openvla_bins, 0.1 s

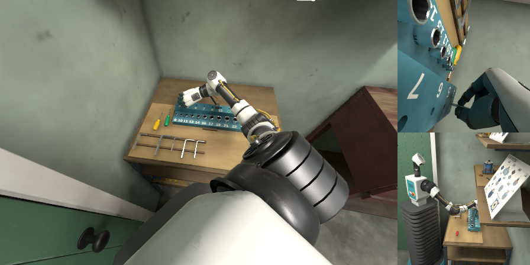R -101 -176 807, -68 -14 72, -62 62 -47, 0, tips 15 40 124, 16 55 125, 7 43 67, -10 41 60, -22 40 54. Base. Head -43 55. Camera 658, 0 -57 -82

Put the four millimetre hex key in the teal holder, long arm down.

128 130 130 128 128 128 0 128 128 128 128 128 128 128 128 128 128 128 128 128 128 128 128 128 128 128 128
